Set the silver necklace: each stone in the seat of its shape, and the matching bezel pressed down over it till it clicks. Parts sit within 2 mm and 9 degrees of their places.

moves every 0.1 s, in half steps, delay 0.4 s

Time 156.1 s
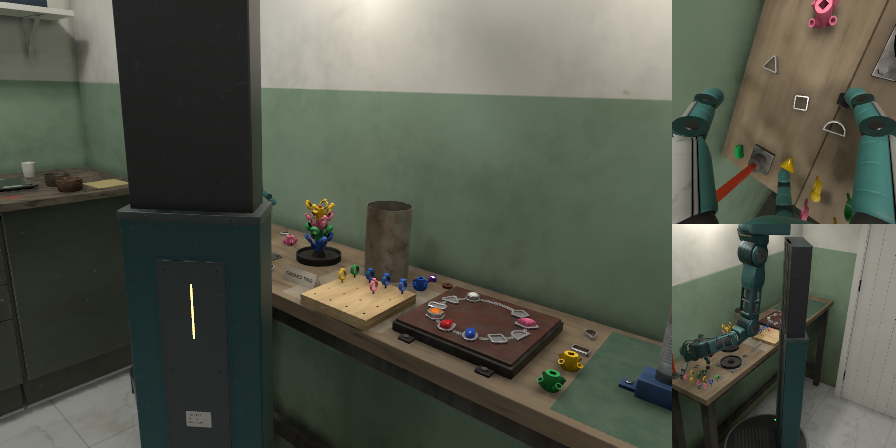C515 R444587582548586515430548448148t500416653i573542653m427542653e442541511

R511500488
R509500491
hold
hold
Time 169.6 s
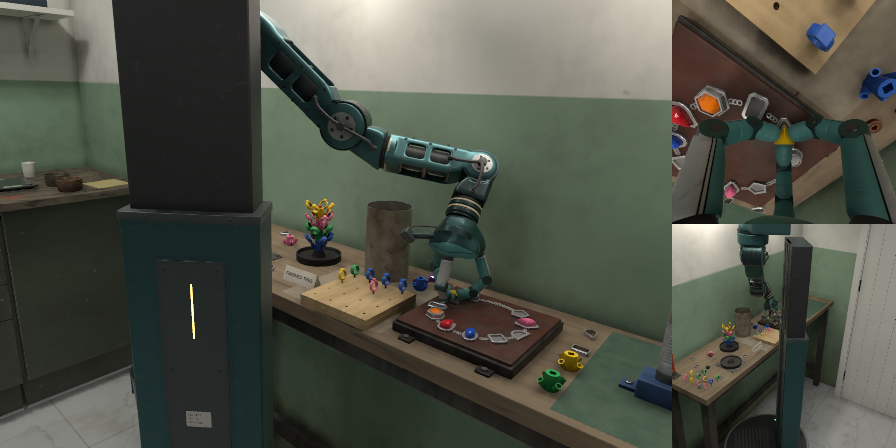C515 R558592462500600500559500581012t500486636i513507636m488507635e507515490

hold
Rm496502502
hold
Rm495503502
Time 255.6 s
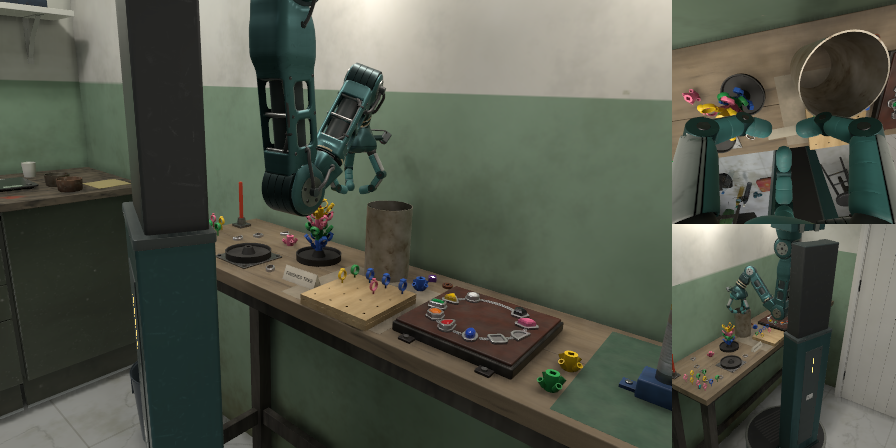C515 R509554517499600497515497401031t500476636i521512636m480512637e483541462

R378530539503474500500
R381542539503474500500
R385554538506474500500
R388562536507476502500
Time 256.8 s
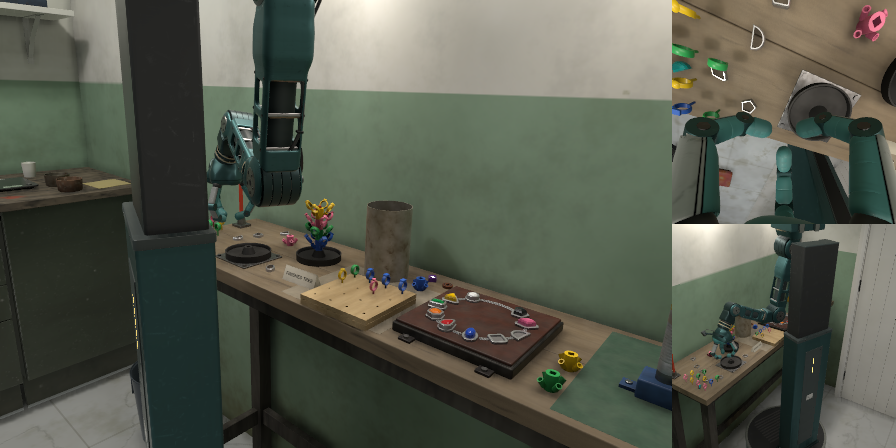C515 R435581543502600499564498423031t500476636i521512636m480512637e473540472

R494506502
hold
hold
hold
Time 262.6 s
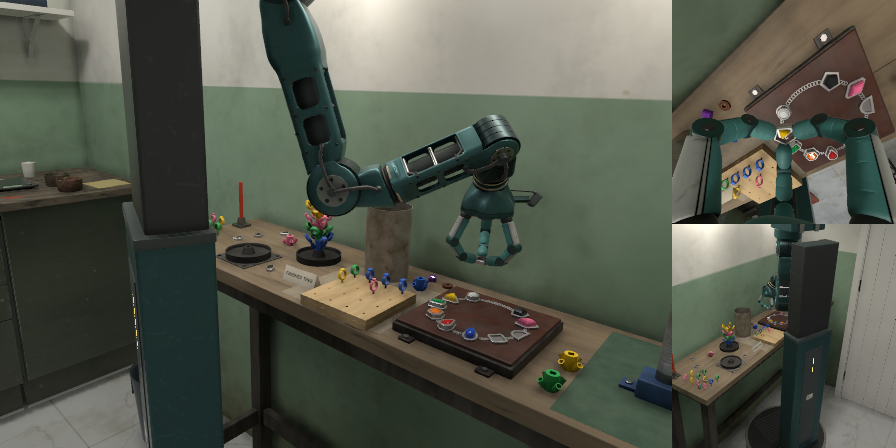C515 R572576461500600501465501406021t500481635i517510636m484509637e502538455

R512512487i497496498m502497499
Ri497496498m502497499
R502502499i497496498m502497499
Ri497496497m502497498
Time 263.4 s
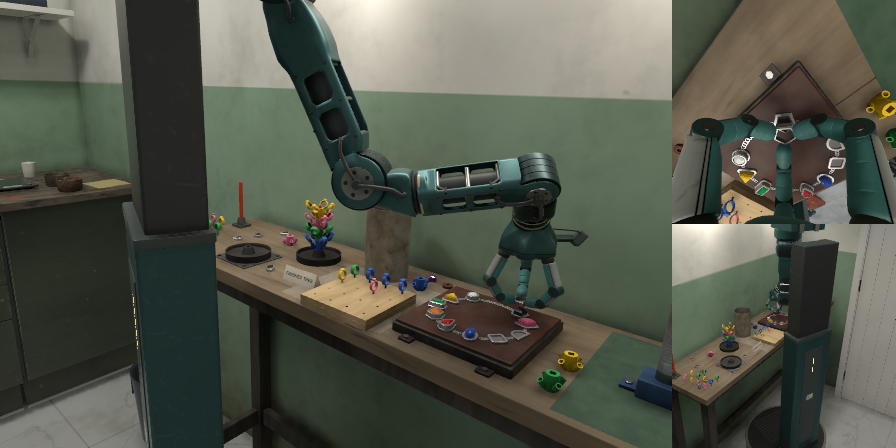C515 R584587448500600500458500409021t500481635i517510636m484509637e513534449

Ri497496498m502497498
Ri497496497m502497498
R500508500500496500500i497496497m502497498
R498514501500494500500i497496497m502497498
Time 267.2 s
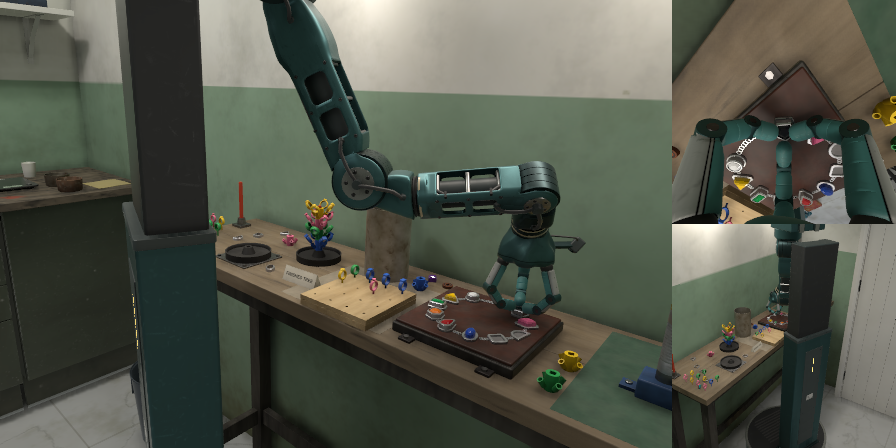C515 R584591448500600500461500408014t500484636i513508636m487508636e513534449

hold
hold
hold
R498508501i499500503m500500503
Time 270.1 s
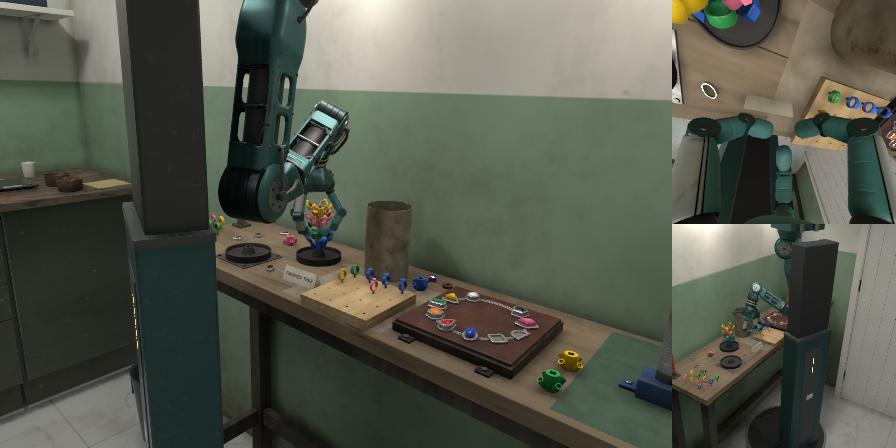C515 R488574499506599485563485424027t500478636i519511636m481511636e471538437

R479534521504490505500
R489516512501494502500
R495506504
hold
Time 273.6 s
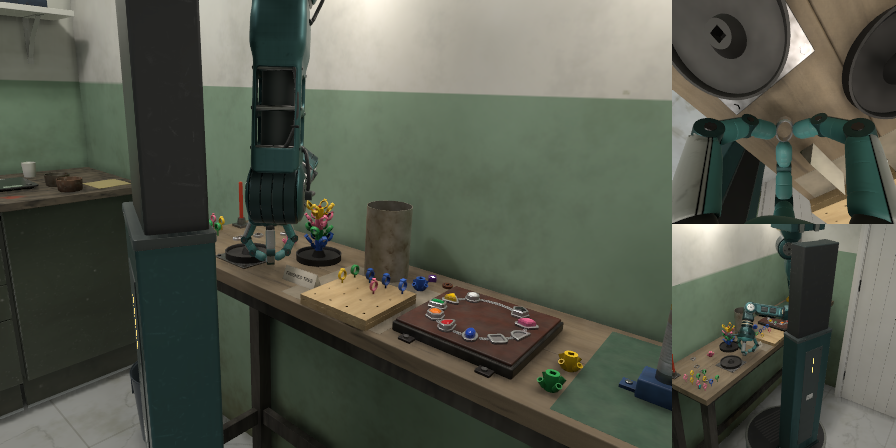C515 R467593511501600502595500468019t500481637i517510637m487507636e479539439

R524492479526418472500t500504498i495495496m501499499
R531494484525420468500i496496497m500499500
R538496486524422463500i496496497
R543496489519420460500i496496497
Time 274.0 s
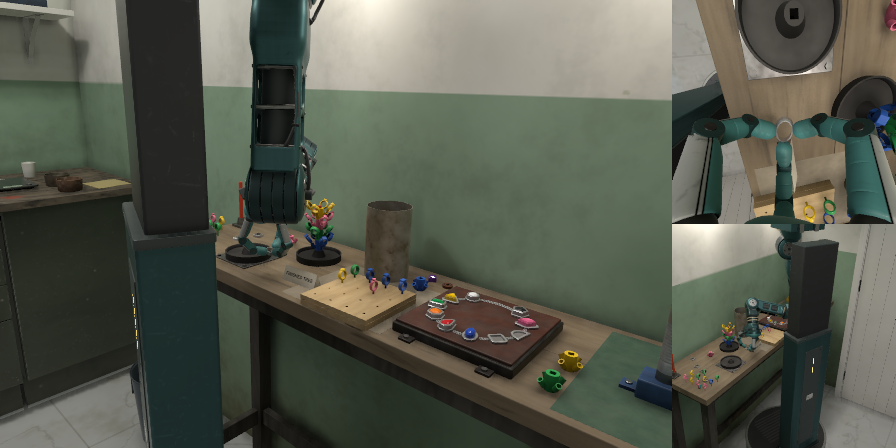C515 R469588508506598521596488527019t500481637i517510637m487507636e479538435

R549494492513420457500i495495496
R553492494505422454500i495495496m503498498
R556492497498424452500i495495496m502499498
R556492497488424455500i495495496
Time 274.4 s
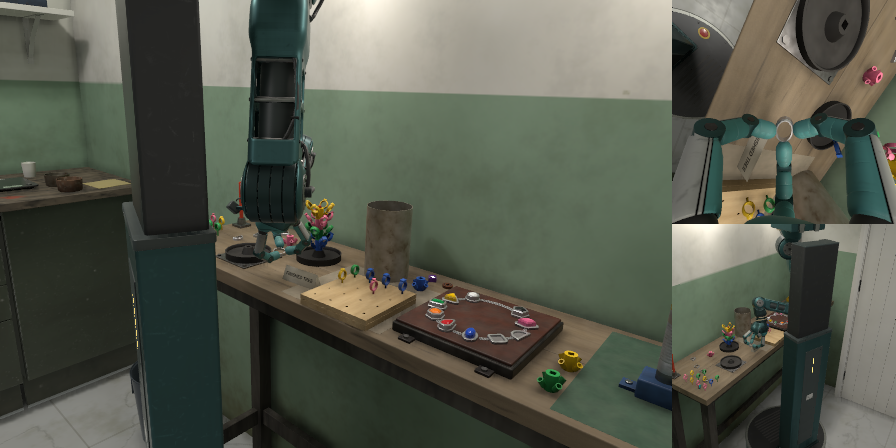C515 R476586504508590544558460571019t500481637i517510637m487507636e479535426

R557492496479424457500i495495496
R559492489469424464500i495495496
R561492479458428473500i495495496
R560492462451438489500i495495496
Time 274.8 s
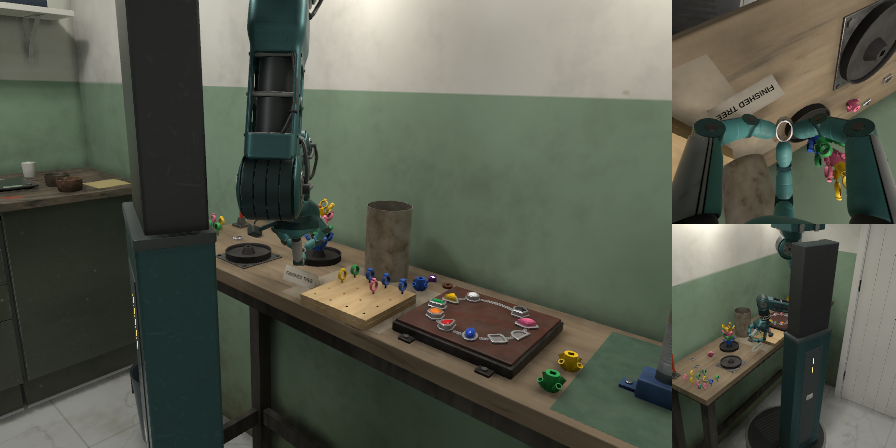C515 R487584503508585553493448585019t500481637i517510637m487507636e479533422

R558492445446448502500t500505497i495495496
R564494427448462510500i495495496
R573496410452476515500i495495496m502499499
R580498402462492514500i495495496
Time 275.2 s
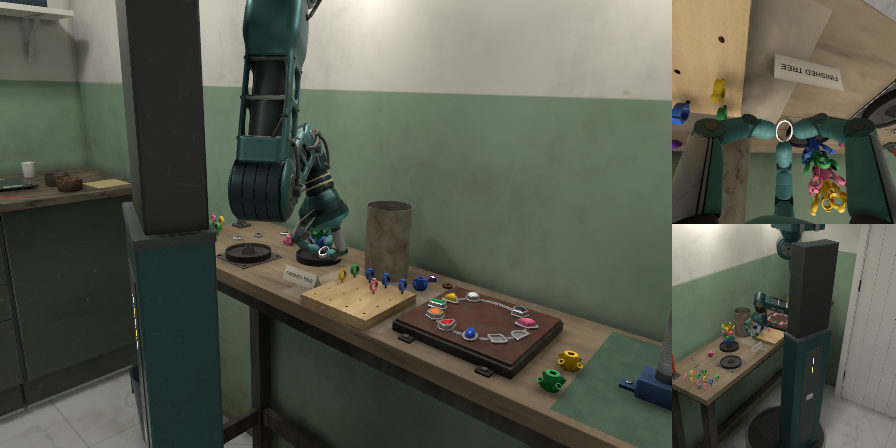C515 R500583499504593536436475573019t500481637i517510637m487507635e475535427

R584500401477506507500i495495496
R587504402489512499500i495495496
R590506402499516493500i495495496
R590508402506520489500i495495496
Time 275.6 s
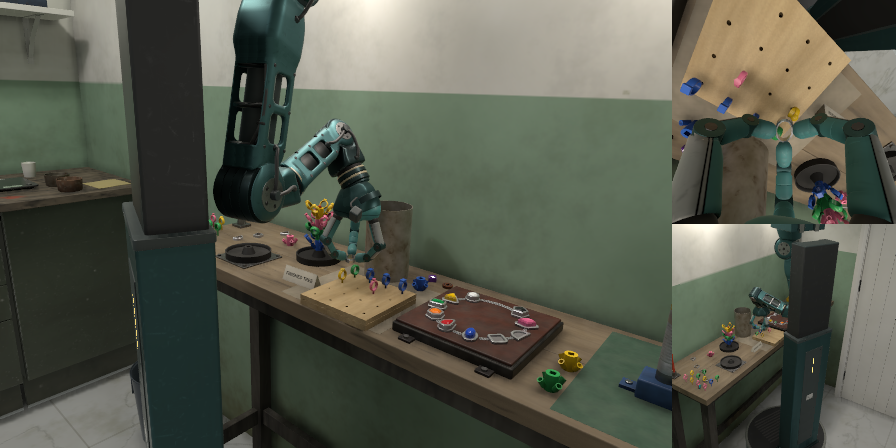C515 R513582482491600498417494556019t500481637i517510637m487507635e468538440

R588512400510520484500i495495496
R585516400511518482500i495495496
R582518403510516484500i495495496
R571516417507514486500i495495496
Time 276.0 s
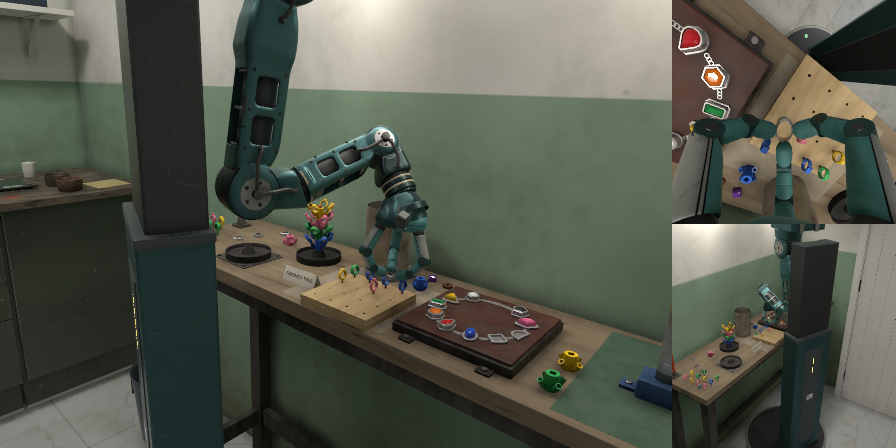C515 R531582460487599489422497562019t500481637i517510637m487507635e466540452

R554512440503512492500i495495496
R535506462502508493500i495495496
R520502480i495495496
R509500492499502498500t500504498i496496497m500499500
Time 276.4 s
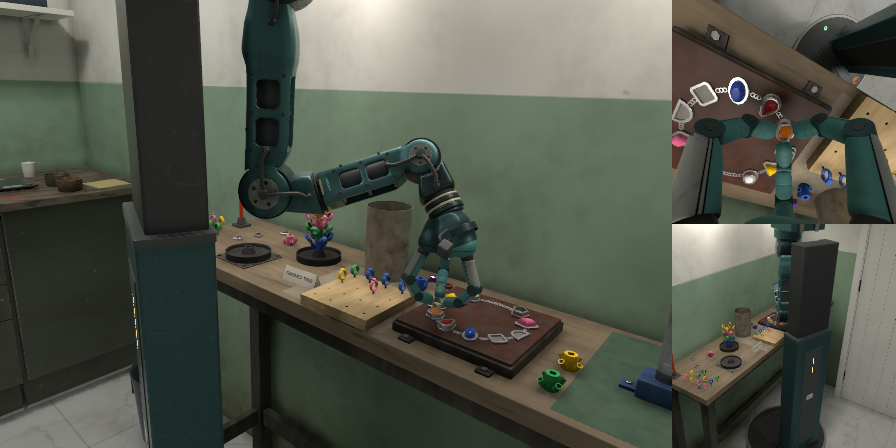C515 R549585439496600498431498572019t500481637i517510637m487507635e475541459

R503500497499502498500i496496497
Ri496496497m500499500
Rt500503498i496496497
Ri496497497m501499499
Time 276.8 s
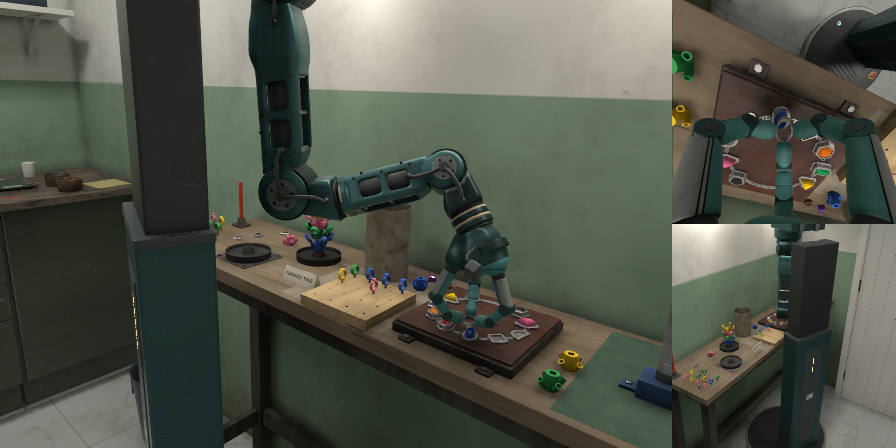C515 R557587429500600500435500576019t500481637i517510637m487507635e483541458

Ri496497497
Ri496496498
Ri496496498
Rt500504497i496496497
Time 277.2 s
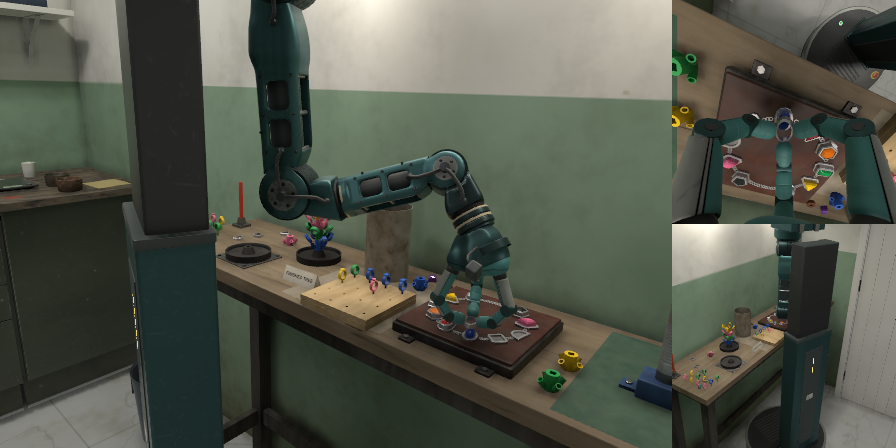C515 R558587429500600500436500577019t500481637i517510637m487507636e483541457

R501504502i496496497
R501512502i496496497
R500516500i496496497
R500516500i496496497
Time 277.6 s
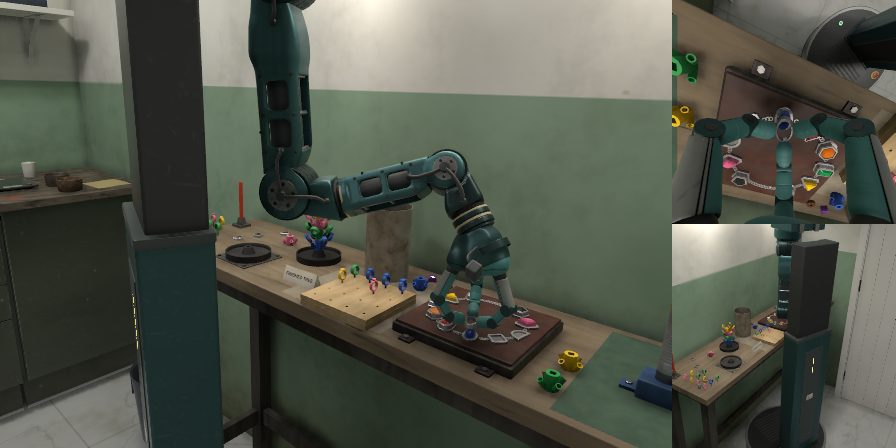C515 R558587429500600500436500577019t500481637i517510638m487507635e483541458

R500514500i496496497
R500510500t500503498i496496497
R500506500t500502499i498498499m501500500
Rt500500501i500500501m499500500
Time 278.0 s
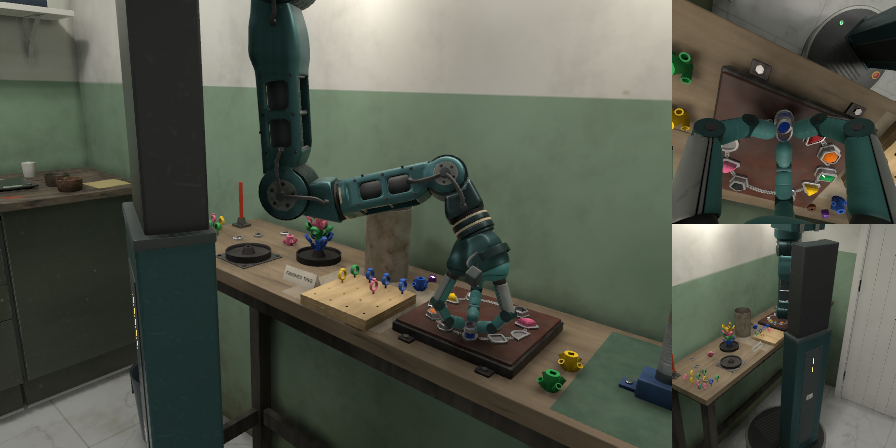C515 R558590429500600500436500577019t500481637i517510637m487507635e483541458

Rt500499500i501501500m499501500
Rt500498500i502501500m498501500
Rt500497500i503502500m497502500
Rt500496500i504502500m496502500
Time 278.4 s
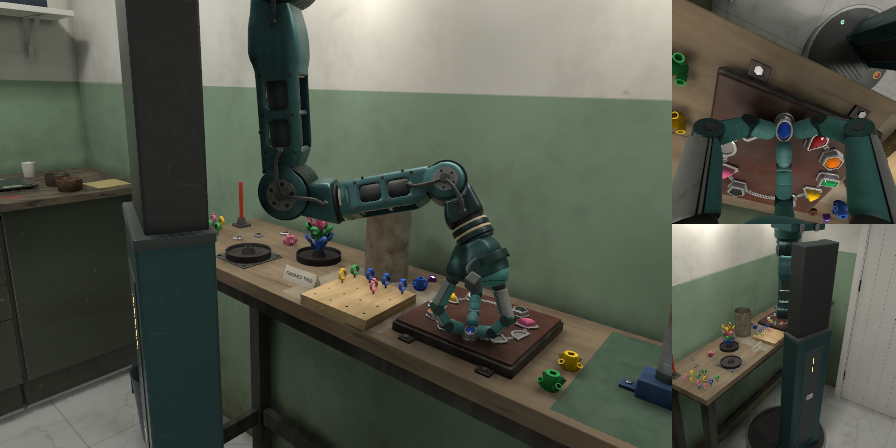C515 R558592429500600500436500577019t500481637i517510637m487507635e482541458

Ri502501500m495503501
Rt500499499i500500499
hold
hold
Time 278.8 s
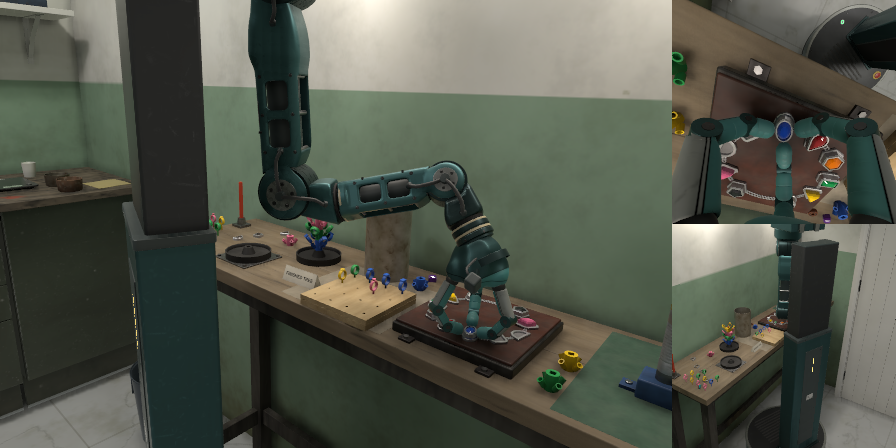C515 R558592429500600500436500577024t500479637i519511638m485509635e482541458

hold
R500490500
R500482500t500504500i497498500m502499501
R499486496t500506500i495497500m504498501
R496494493m504498500
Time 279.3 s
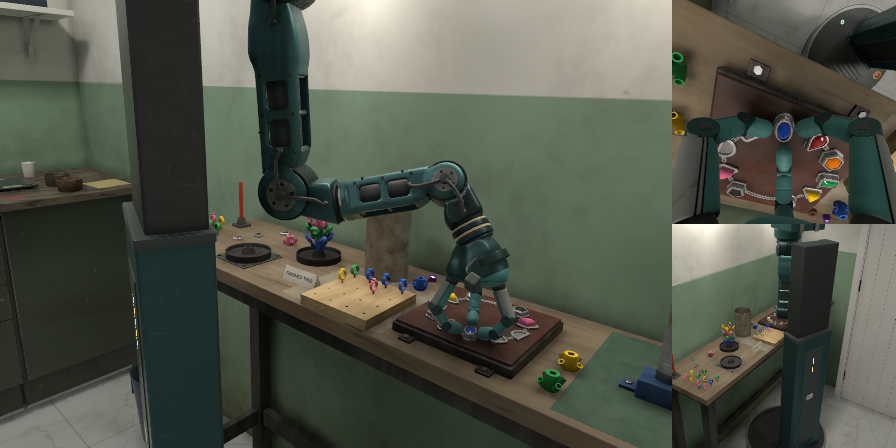C515 R558592429500600500436500577029t500477637i520512637m481511636e482541458

Rt500504500i495497500m505497500
Rt500500499i499499499m502499499
Rt500500499i498499498m502499498
Rt500499500i499500500m501500500
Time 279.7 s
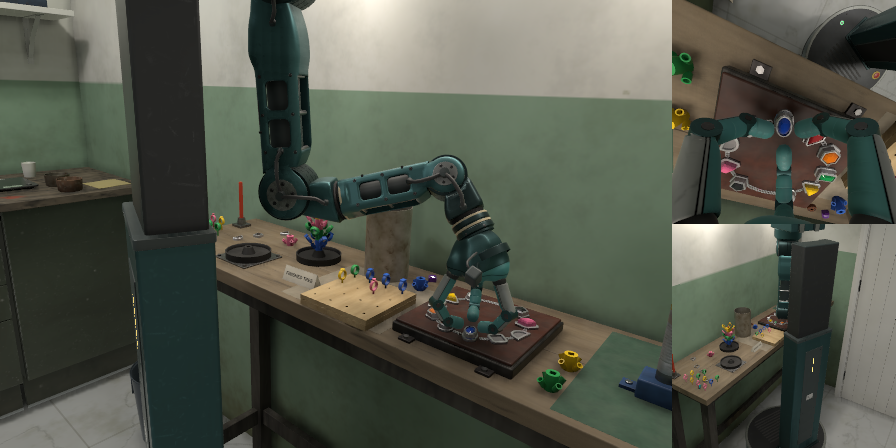C515 R558589429500600500436500577024t500480637i518510637m482510637e483541458

Rt500501500i498499499m502499499
Ri498499500
hold
R500502500i500500501m500500501
R500506500t500501500i499500500m501500500
R500512500t500502501i500500501m499500501
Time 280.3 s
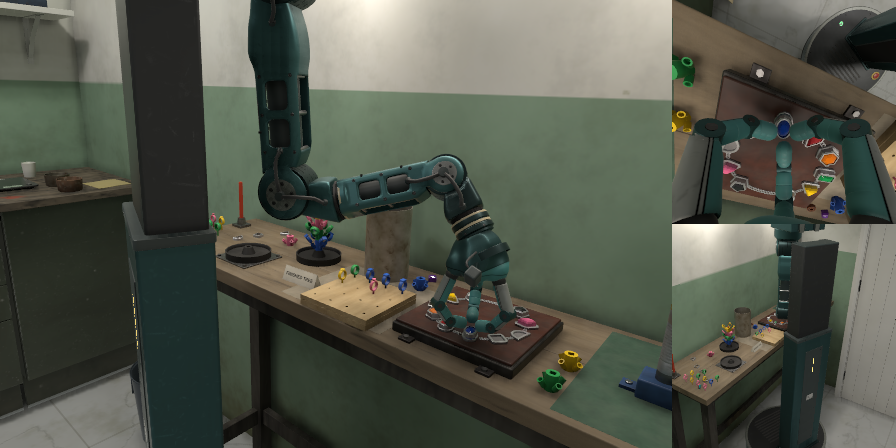C515 R557589428500600500436500577015t500483636i513508636m487508636e482541458

R500518500t500501500i498499500m501499500
R500522500t500501500i501500500m499500500
R498526501t500500501m499500501
R498530501t500499501
R498530501t500499501i499500501m501500501
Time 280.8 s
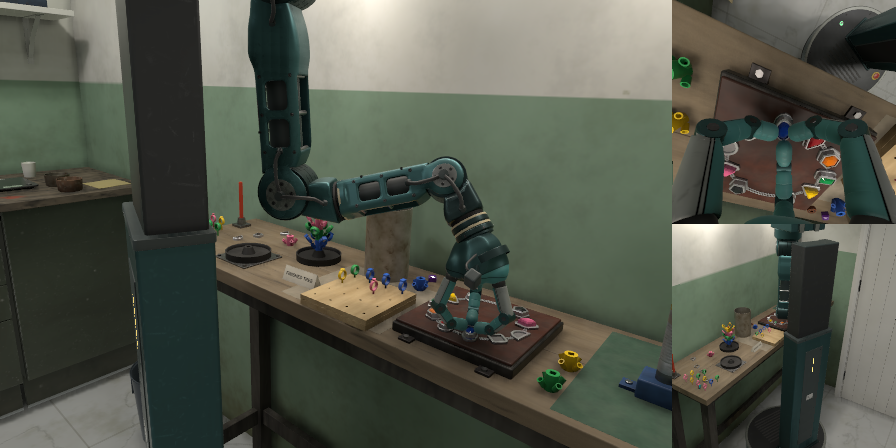C515 R557591428500600500436500577013t500484636i512507636m488507636e482541458

hold
hold
R498508501
R497488503t500498503i501500503m499500503
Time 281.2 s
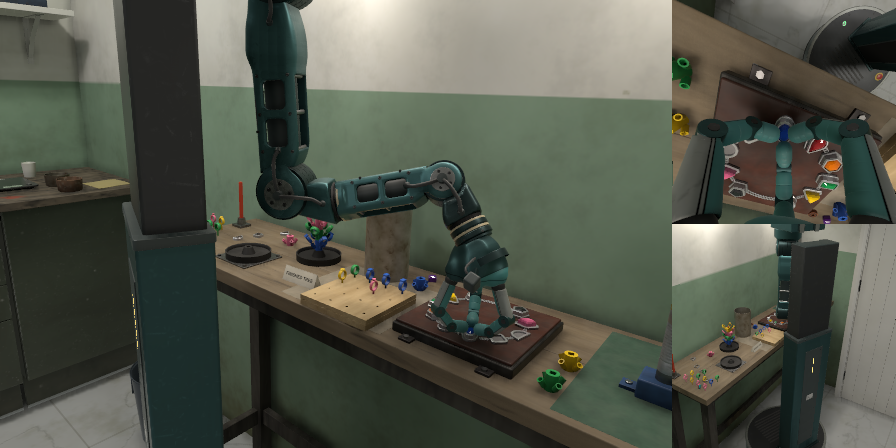C515 R557591428502600499436502577012t500486634i512507634m488507634e482541458

R498472504501496504500t500496502i504502502m496502502
R498458513501488502500i504503501
R487440540500478500500t500492501i509505501m492505501
R478428569501468502500t500488501i512507501m488507501
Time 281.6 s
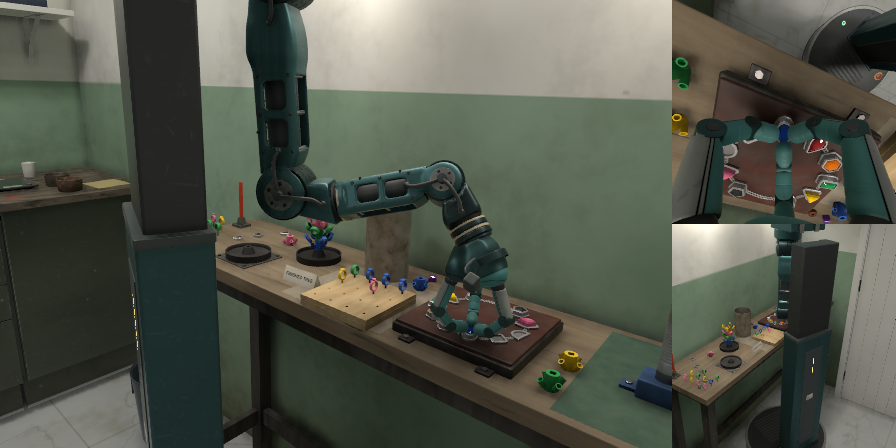C515 R557591428501600500436501577012t500485635i512507634m488507635e482541458

R473428594503466503500t500486503i513507503m487508503
R471434610504466505500t500490502
R469438617504468505500t500495501
R466440617504468505500m498501500
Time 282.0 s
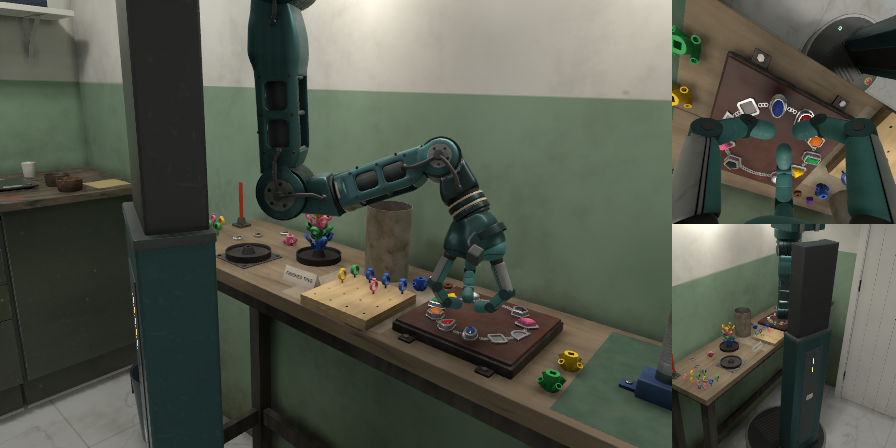C515 R555578436500600500425500566031t500476637i521512636m480512637e480541458

R463446619505468503500
R460452622507470502500
R455460623508468501500
R451468624508468501500
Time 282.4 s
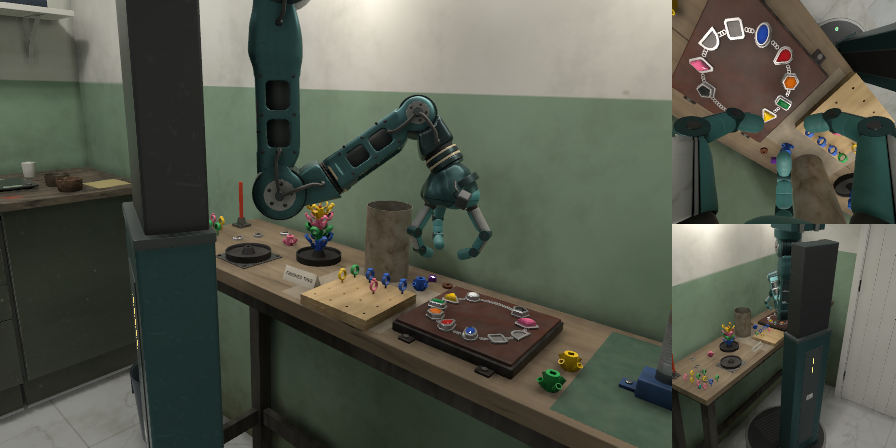C515 R549566458498600501412498548051t500466639i529517639m471517639e478541458

R444478622510468499500
R437486620510468497500
R430492618510470497500
R423496616510470497500
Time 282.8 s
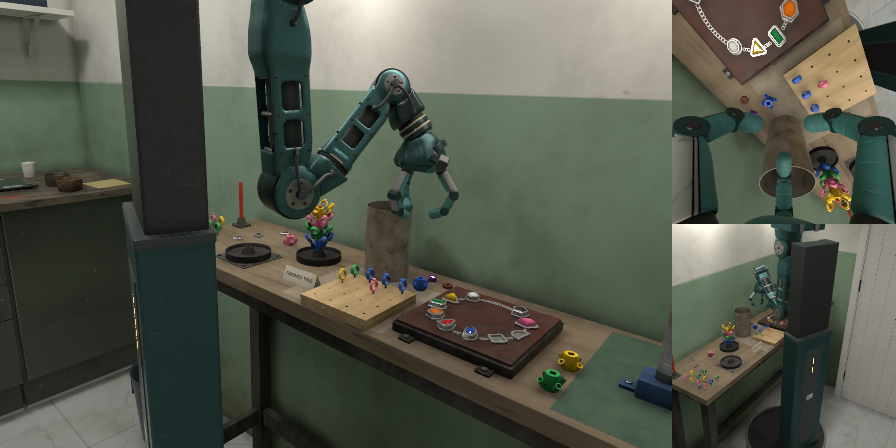C515 R540556484497600503403496525051t500466638i529517639m471517638e482541459

R418500613510472497500
R415500607510474499500
R412502603510478502500
R407504601508480503500
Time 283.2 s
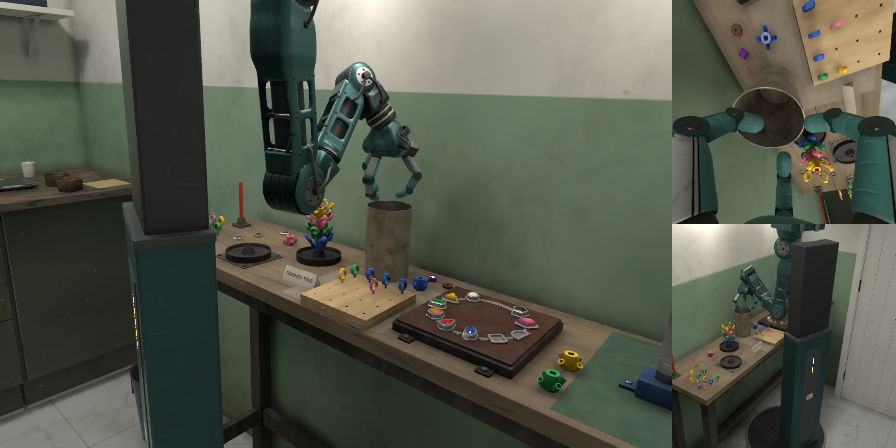C515 R526553510499600509400498502051t500466638i529517639m471517638e484541463

R403508599504484505500
R402512598501486507500
R402522595499490511500
R402532592495496515500
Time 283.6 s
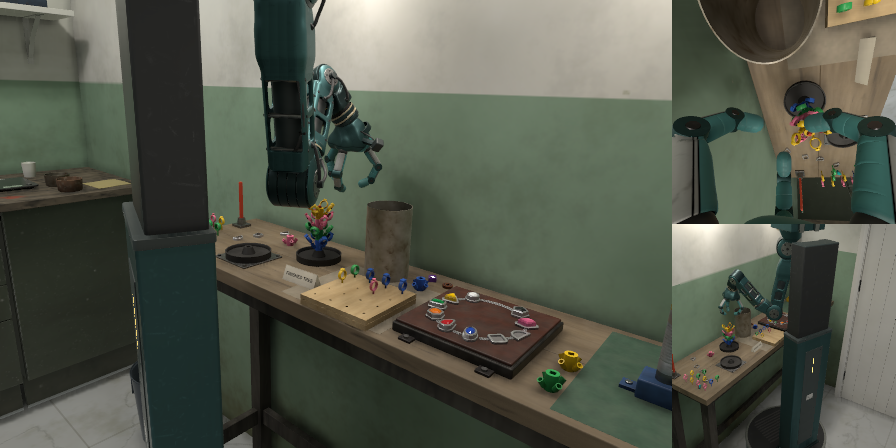C515 R507553533498599514401500483051t500466638i529517639m471517638e483540471

R405546589489502518500
R413558586483506520500
R426566577482508518500
R439568571483508517500
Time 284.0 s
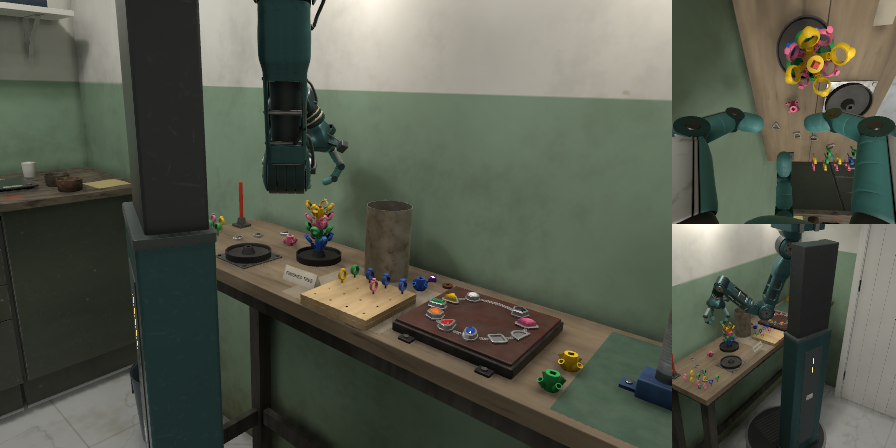C515 R485557553491599513404494474051t500466638i529517639m471517638e479537485

R453560562488508513500
R465548551494508508500
R478532535497506503500
R490518519
